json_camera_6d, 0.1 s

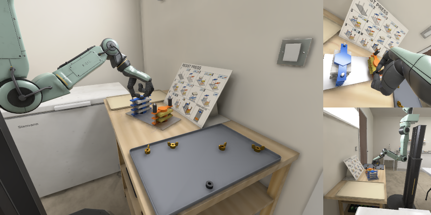R -94 -48 759, 3 93 37, 98 -10 15, 5, tips 22 38 129, 24 70 131, 8 54 78, -13 50 69. Base. Camera 373, -2 -93 -37
{"arm": {"position": [-0.094, -0.048, 0.759], "rotation": [-0.175, -0.355, 0.918, 0.984, -0.096, 0.150], "gripper": 0.005, "thumb": [0.022, 0.038, 0.129], "index": [0.024, 0.070, 0.131], "middle": [0.008, 0.054, 0.078], "ring": [-0.013, 0.050, 0.069]}, "base": [0.000, 0.000, 0.000]}

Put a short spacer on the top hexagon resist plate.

{"arm": {"position": [-0.128, -0.060, 0.798], "rotation": [-0.179, -0.361, 0.915, 0.984, -0.089, 0.157], "gripper": 0.000, "thumb": [0.022, 0.042, 0.127], "index": [0.024, 0.067, 0.129], "middle": [0.008, 0.054, 0.078], "ring": [-0.013, 0.050, 0.069]}, "base": [0.000, 0.000, 0.000]}
